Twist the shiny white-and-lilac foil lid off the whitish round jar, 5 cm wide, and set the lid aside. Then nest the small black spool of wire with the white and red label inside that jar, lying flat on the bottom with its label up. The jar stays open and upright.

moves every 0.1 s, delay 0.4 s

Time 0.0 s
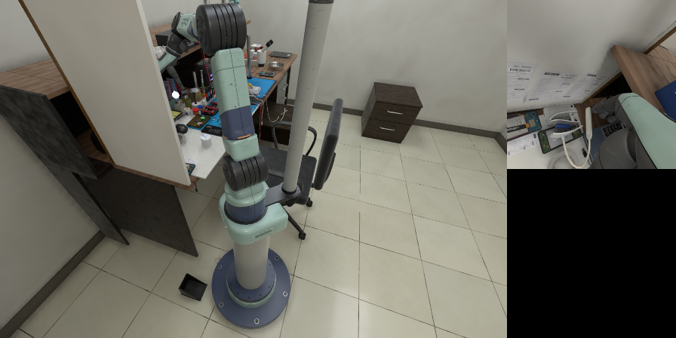C543 R415595470500600500409500458096t515488623i521606624m504606625r487607622l472604602e483529402

hold
Rm500498500
Ri498500500m500481499r500489501l500498501
Ri496500500m500456485r500458494l502476507
Ri495500500m502445462r502437467l506446496
Rm502459456r503450448l507439468
Ri498500500m502483469r502477457l505462455
Rl501489465
Rm500499494l500500486
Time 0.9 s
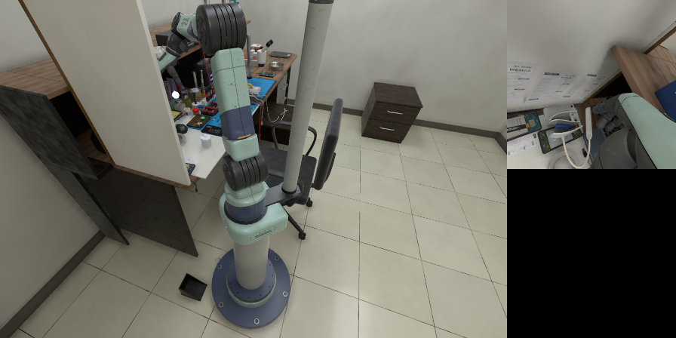C543 R415595470500600500409500458086t515488623i518605624m504572617r487577620l473589608e483529402

Rt500501500i500499500m500500496r500501495l500501494
R504506502500504500500t500512501i500489501m500500497
R510515504500511500500t500514501i500488501
R516524507500518500500t500515501i500486501
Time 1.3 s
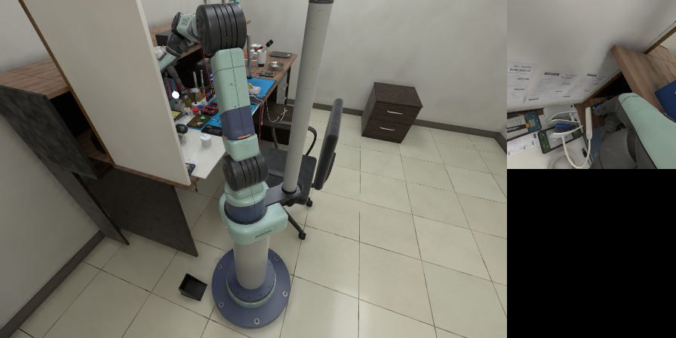C543 R415595470500600500409500458072t515488623i516605624m506544578r490539571l478538564e483529402

R519529508500522500500t500507501m500500499r500500499l501500499
R521531509500524500500t501521500i501478500m500500497r500500497l501500497
R521531509500524500500t500510500i500492500m500500499r500500499l500500499
R522531509500524500500t501521497i501481498m500500498r500500498l500500498
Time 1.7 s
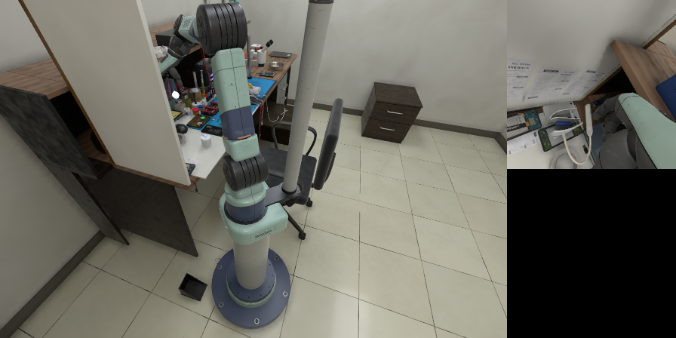C543 R416598470500600500407500464054t515500624i516594625m506544575r490540566l478539560e484529401

R521531509501524500500t499490500i499511500m500500502r500500502l500500501
R521532509501524500500t499488500i499512500
R521531509501524500500
R521532509500524500500
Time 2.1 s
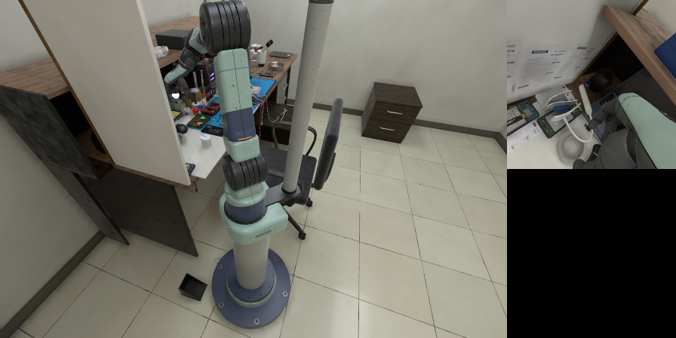C543 R423608473500600500401500489029t516516625i516577626m506544573r490540565l479539558e486528397

R521531509500524500500
R521531509500524500500
R521531508500524500500
R520532508500524499500
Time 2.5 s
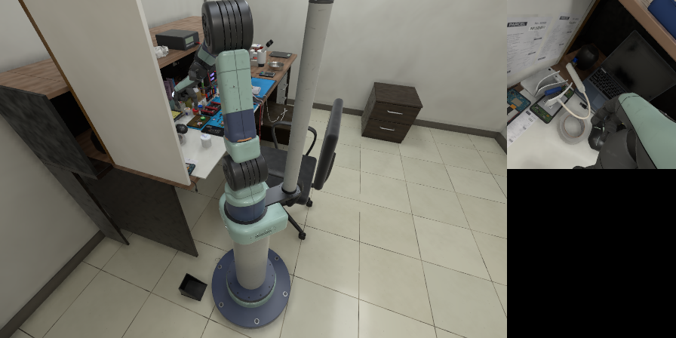C543 R429617476500600500401500513042t515508625i515586626m506544574r490540566l479539559e488527394

R518534507500524499500
R514535506501522499500
R509537504501521500500
R505536502501516500500
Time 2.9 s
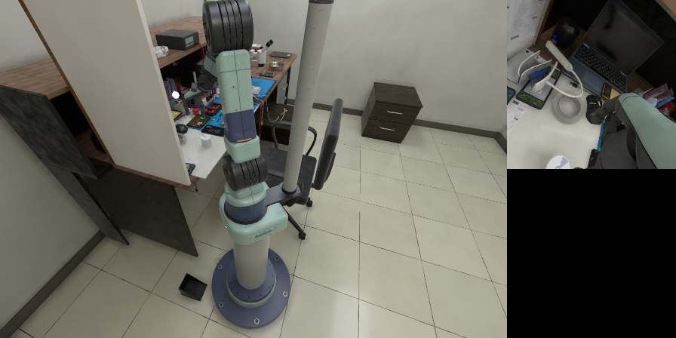C543 R437628479499600500410500543044t515506624i515587625m506544575r490540566l479539559e488527394

R502534500
R501525500
R501515500
hold
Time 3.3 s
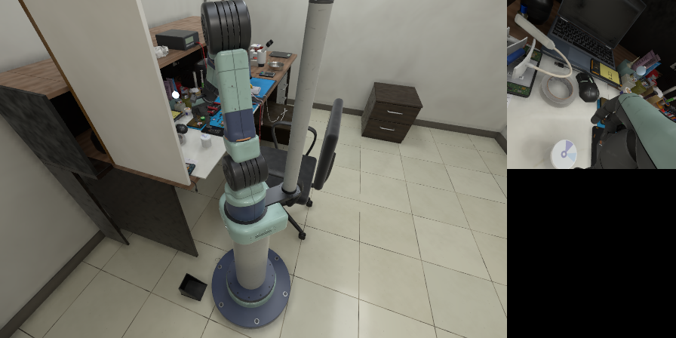C543 R441640481500600500423500564044t515506624i515587625m506544575r490540566l479539559e487527396

hold
hold
R500501500
R500508501
